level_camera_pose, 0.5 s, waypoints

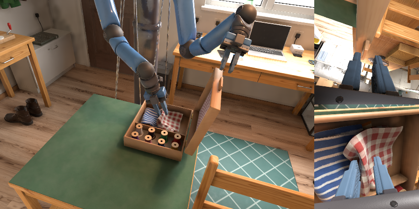R 74 623 735, 40 91 -12, 90 -42 -14, 26. L 282 333 667, -31 68 -67, 95 17 -27, 22. Base. Camera 1465, 5 62 79, 100 -8 0
R518656434540591488590458486026 L570583417469568433595517473022 B500500500

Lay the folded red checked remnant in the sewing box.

R509642437540591489590459485026
